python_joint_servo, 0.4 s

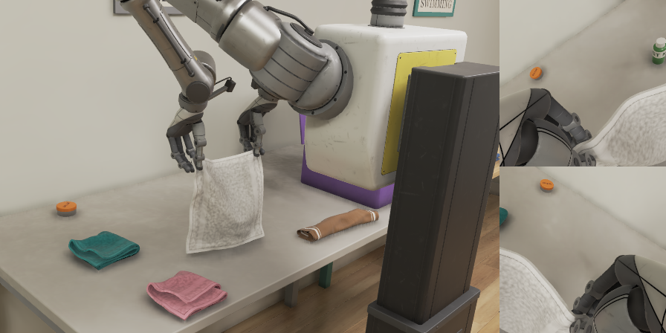R joints 56 47 -63 143 57 -101 102, 441 -81 247, -35 8 -93, 94 0 -35, 0, tips 18 47 133, 26 61 136, 7 60 136, -11 54 131. L joints 117 52 -138 144 45 -42 131, 442 117 247, -35 -8 -93, -94 1 35, 0, tips 18 -47 133, 26 -61 136, 6 -60 135, -11 -55 131. Torso joints 826. Base. Camera -529 952 667, 66 -69 -31, -71 -70 7
right.servo_j([0.986, 0.813, -1.095, 2.500, 0.993, -1.762, 1.773])
right.gripper.move(0.000)
right.move_thumb(0.018, 0.047, 0.133)
right.move_index(0.026, 0.061, 0.136)
right.move_middle(0.007, 0.060, 0.136)
right.move_ring(-0.011, 0.054, 0.131)
left.servo_j([2.050, 0.901, -2.411, 2.510, 0.784, -0.728, 2.284])
left.gripper.move(0.000)
left.move_thumb(0.018, -0.047, 0.133)
left.move_index(0.026, -0.061, 0.136)
left.move_middle(0.006, -0.060, 0.135)
left.move_ring(-0.011, -0.055, 0.131)
torso.move(0.826)
base.move(0.000, 0.000, 0.000)

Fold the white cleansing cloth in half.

right.servo_j([0.939, 0.800, -1.146, 2.393, 0.899, -1.684, 1.689])
right.move_thumb(0.019, 0.064, 0.126)
right.move_index(0.023, 0.046, 0.131)
right.move_middle(0.006, 0.054, 0.133)
left.servo_j([1.864, 0.912, -2.293, 2.411, 0.795, -0.797, 2.183])
left.move_thumb(0.019, -0.064, 0.126)
left.move_index(0.023, -0.048, 0.130)
left.move_middle(0.006, -0.055, 0.132)
